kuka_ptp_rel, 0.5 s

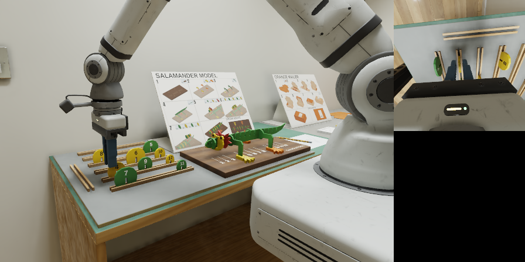R joints -34 40 101 0 39 -55, 512 306 61, 0 0 -100, 100 -2 0, 15. Torso joints 546. Base. Camera -97 521 293, 76 -61 -24, -62 -78 2

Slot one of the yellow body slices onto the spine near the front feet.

PTP_REL {A1 0.00, A2 1.30, A3 0.16, A4 -0.01, A5 -1.46, A6 0.01}
